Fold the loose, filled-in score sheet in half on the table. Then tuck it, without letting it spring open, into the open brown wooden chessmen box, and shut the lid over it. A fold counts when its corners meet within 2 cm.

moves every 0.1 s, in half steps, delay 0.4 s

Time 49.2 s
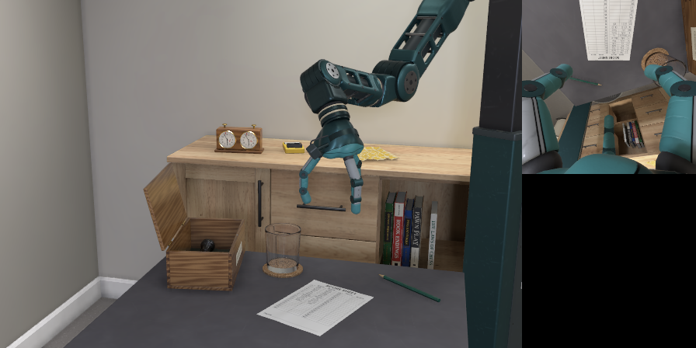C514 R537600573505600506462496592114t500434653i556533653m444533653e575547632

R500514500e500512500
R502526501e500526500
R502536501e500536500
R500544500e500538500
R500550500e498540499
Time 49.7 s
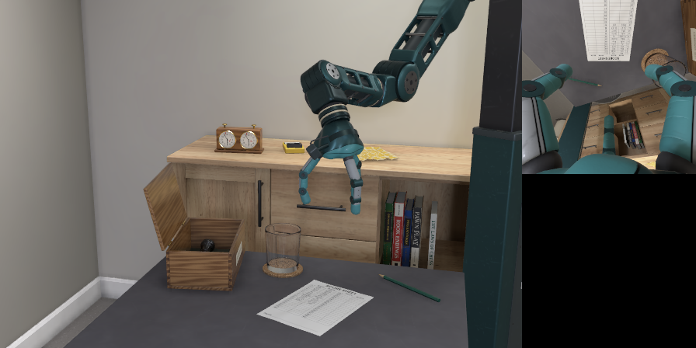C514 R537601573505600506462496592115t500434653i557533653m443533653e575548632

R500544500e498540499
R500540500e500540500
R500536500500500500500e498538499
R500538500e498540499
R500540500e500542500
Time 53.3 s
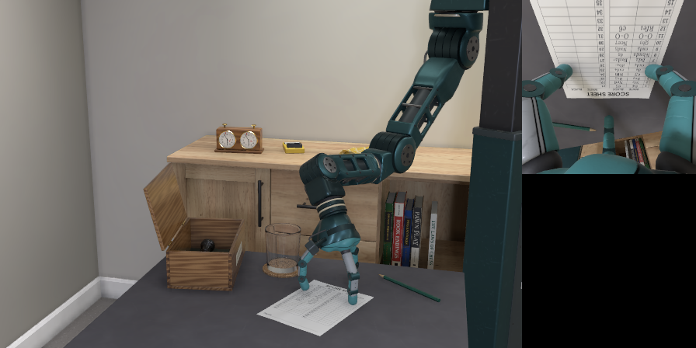C514 R538648574505600506462496592115t500434653i557533653m443533653e575590632

R501508503
hold
R502508501
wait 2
Ri501500500
hold
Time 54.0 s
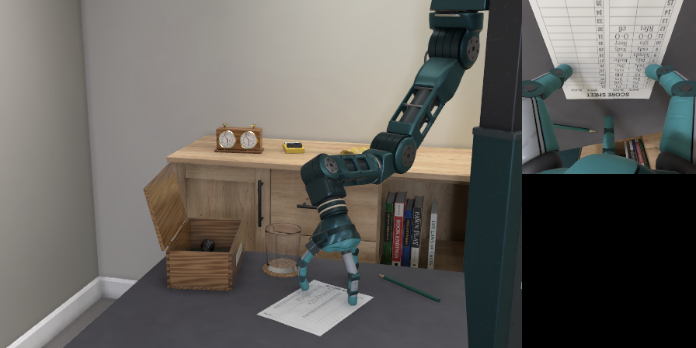C514 R538649574504600506462496592115t500434652i557533652m443533653e576590633

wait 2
Rt500512500m508495500
Rt500517501m514492501
Rt500518501i494497501m511493502
Rt500520500i486492501m509495502
Rt500520498m509495501
Rt500517497m510494500
Rt500503498m510494500
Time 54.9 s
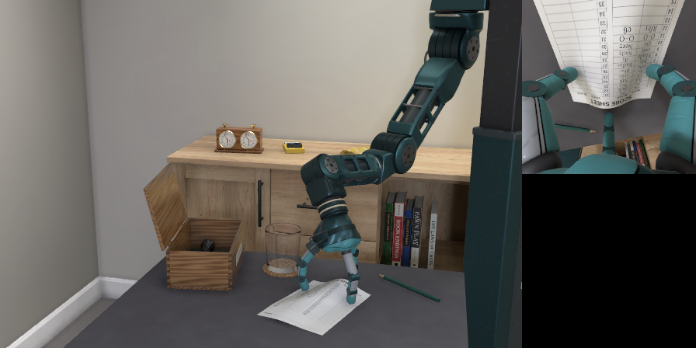C514 R538649573504600505462497592099t500446653i557533652m454527654e576590633

Rt500491501m510494500
Rt500487502m509495500
Rt500490501m509495499
Rm510494499
Rt500497500m510494498
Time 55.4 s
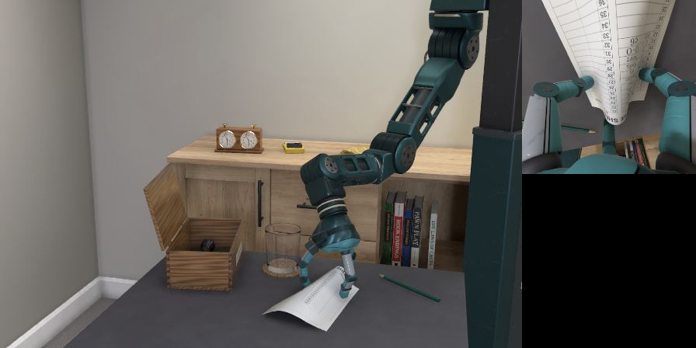C514 R537649573503600506462496592071t500465651i549528652m466520655e576590633

R500500500500500500500m509495498
R502502501497500501500
R503504503495500502500i496498500
R505504504489500504500
R505500504488500508500i495497500
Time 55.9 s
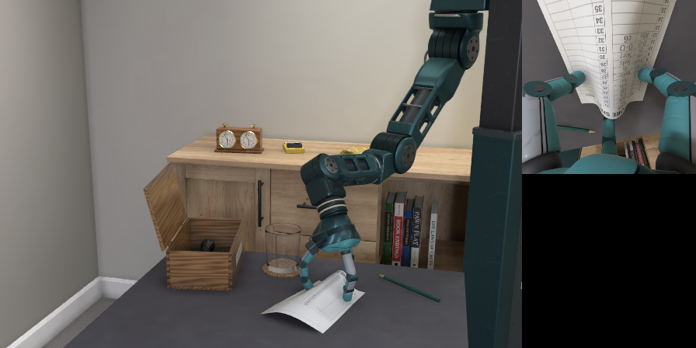C514 R537649574503600506462496592065t500452652i546527653m481511653e576590633

R503498503487500510500i494497500
R501496503485500509500
R501494503485500509500
R503494503486500511500
R503496503486500511500
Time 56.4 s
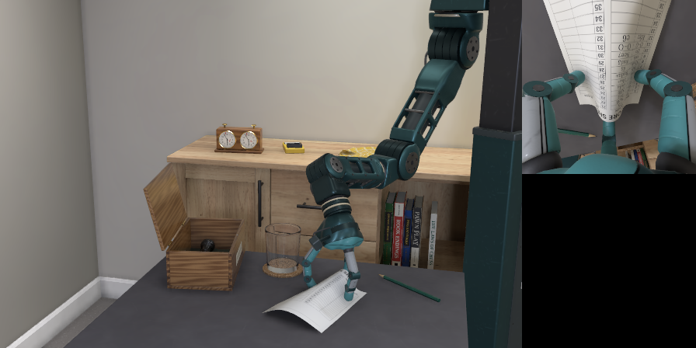C514 R538649574498600498462501592060t500452652i542524653m484509652e579595636

R503496503486500511500
R501494503484500511500
R502494501484500511500
R501496503487500510500
R501496503487500510500
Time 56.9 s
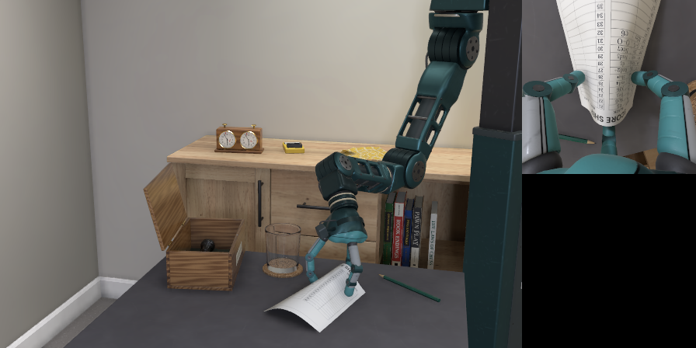C514 R538647574488598485461510592058t500452652i539523653m484509652e585602643

R501496503486500511500
R503496503486500511500
R503496503487500510500
R502498501491500505500
hold
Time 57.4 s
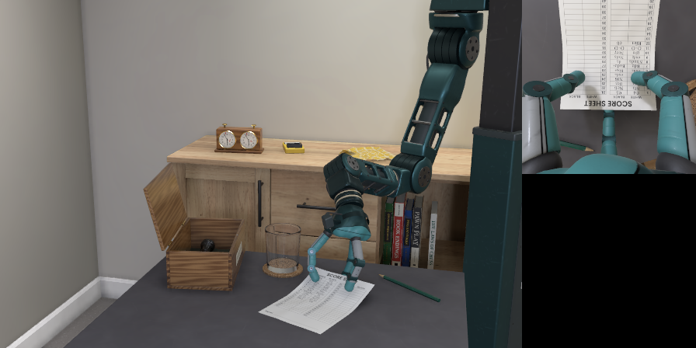C514 R538646574479594472460518590058t500452652i539523653m484509652e591607649

hold
R500496500496500505500
R500490500490500509500
R502490501489500510500
R502494501490500509500
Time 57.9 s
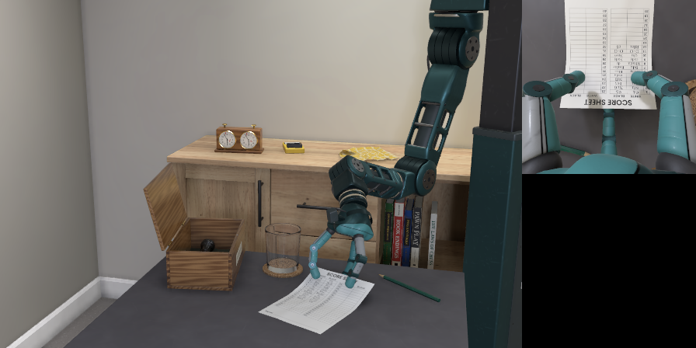C514 R538645575474590465459522588057t500452652i539523653m484509652e595610653

R502498501
hold
hold
hold
Rt500490500i509505500m505497500
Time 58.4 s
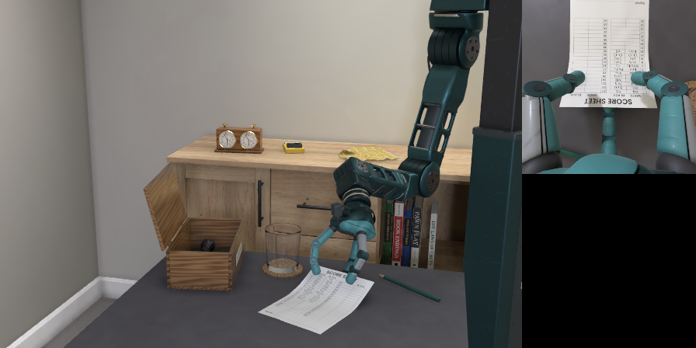C514 R538643574468585458457526586057t500452652i539523653m484509652e598612657

Ri510506500
Ri509505500
hold
hold
hold
hold
